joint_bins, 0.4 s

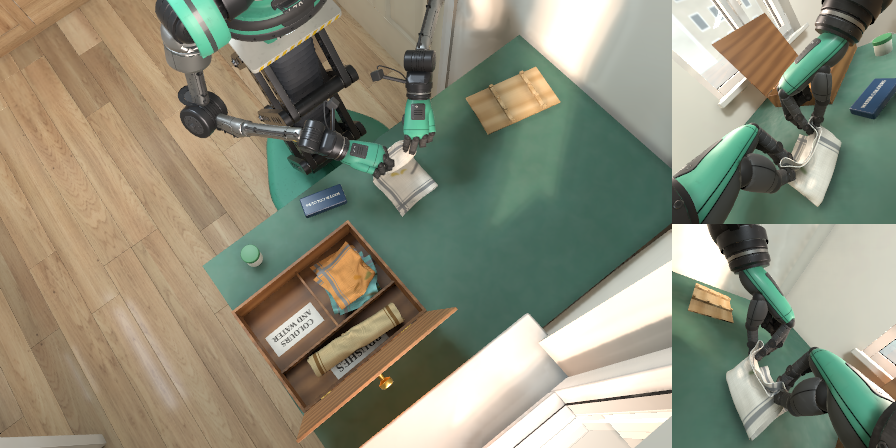R joints 4 19 -26 116 29 -53 -8, 436 -14 902, 20 25 -95, 73 61 31, 0, tips 15 40 125, 23 51 126, 9 52 126, -10 43 56, -22 42 51. L joints 22 45 -44 118 36 -48 17, 438 71 902, 12 -17 -98, -78 59 -20, 0, tips 16 -38 126, 25 -49 125, 8 -50 127, -10 -43 56, -22 -42 51. Torso joints 336. Base. Camera 960 -348 2203, -34 11 -93, 58 81 -12

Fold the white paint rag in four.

163 117 128 84 153 109 126 0 128 128 128 128 128 128 128 128 128 128 128 128 128 128 128 152 112 124 84 173 128 101 0 128 128 128 128 128 128 128 128 128 128 128 128 128 128 128 128 128 128 128
